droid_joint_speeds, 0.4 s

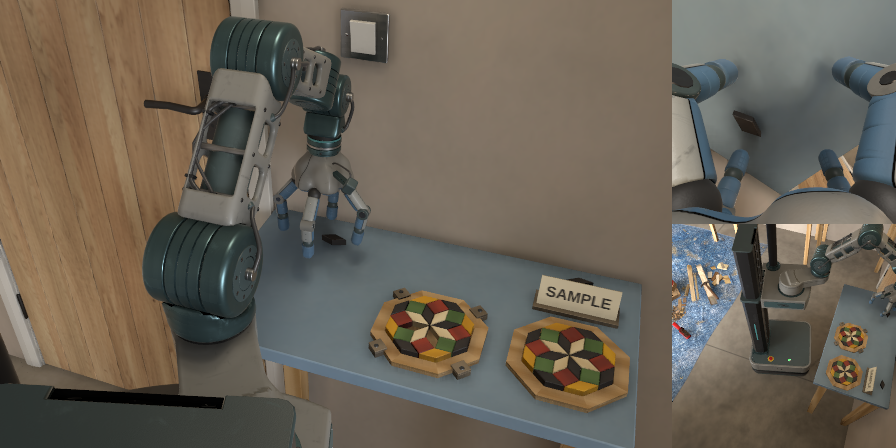R joints -18 34 37 93 -2 57 -91, 606 -44 867, -10 5 -99, 21 98 3, 119, tips 0 -68 157, 70 0 158, 0 70 157, -70 0 157. Torso joints 582. Base. Camera -432 -164 1626, 81 7 -58, 8 -100 -1

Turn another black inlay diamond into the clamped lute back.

[0.09, -0.13, 0.03, -0.07, 0.03, -0.03, -0.52, 0.49, 0.000, 0.041, 0.000, -0.036, 0.000, 0.000, 0.000, -0.037, 0.000, 0.038, 0.000, 0.000, 0.000, 0.000, 0.000, 0.000]
